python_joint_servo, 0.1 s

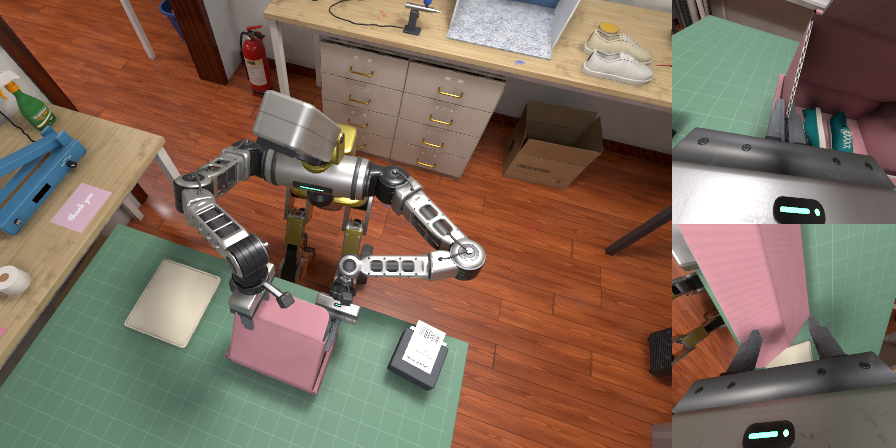R joints 124 5 -90 55 -74 105 -31, 503 -23 1099, 21 -3 -98, 97 -11 21, 66. L joints 99 49 -99 130 -156 73 90, 517 135 950, 93 -10 -37, -10 -99 1, 2. Torso joints 269. Base. Camera 684 198 1917, -46 -10 -88, -22 98 0
right.servo_j([2.169, 0.082, -1.566, 0.968, -1.288, 1.839, -0.538])
right.gripper.move(0.066)
left.servo_j([1.735, 0.859, -1.732, 2.271, -2.719, 1.277, 1.575])
left.gripper.move(0.002)
torso.move(0.269)
base.move(0.000, 0.000, 0.000)

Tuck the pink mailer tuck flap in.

right.servo_j([2.136, 0.140, -1.571, 1.129, -1.284, 1.785, -0.441])
left.servo_j([1.743, 0.854, -1.728, 2.266, -2.696, 1.281, 1.564])
left.gripper.move(0.000)
